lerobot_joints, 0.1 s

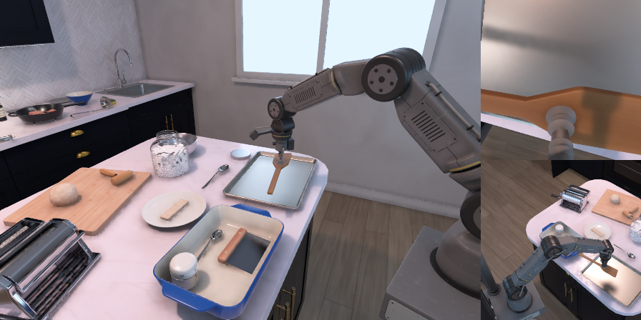R joints 0 41 -8 78 6 61 118, 623 -56 100, 0 0 -100, 80 -60 0, 0. Torso joints 537. Base. Camera 104 678 542, 63 -65 -43, -72 -69 -2
{"j1.pos": 0.3, "j2.pos": 41.2, "j3.pos": -8.2, "j4.pos": 78.4, "j5.pos": 6.0, "j6.pos": 60.8, "j7.pos": 117.6, "grip.pos": 0, "t1.pos": 536.8, "forward.pos": 0.0, "left.pos": 0.0, "turn_left.pos": 0.0}

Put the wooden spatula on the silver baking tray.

{"j1.pos": 2.3, "j2.pos": 42.8, "j3.pos": -8.6, "j4.pos": 77.0, "j5.pos": 6.5, "j6.pos": 60.7, "j7.pos": 116.1, "grip.pos": 0, "t1.pos": 536.8, "forward.pos": 0.0, "left.pos": 0.0, "turn_left.pos": 0.0}
